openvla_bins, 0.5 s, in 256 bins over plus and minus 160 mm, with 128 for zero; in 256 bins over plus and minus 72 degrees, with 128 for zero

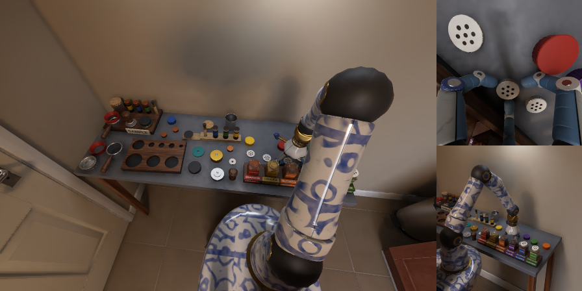R 317 73 809, 0 58 82, 94 -27 19, 44, tips 0 -30 132, 26 15 132, -26 15 132. Base. Camera 1519, 0 -58 -81

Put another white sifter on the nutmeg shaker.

128 128 128 128 128 128 57 128 132 127 124 126 127 133 124 126 128 128 128
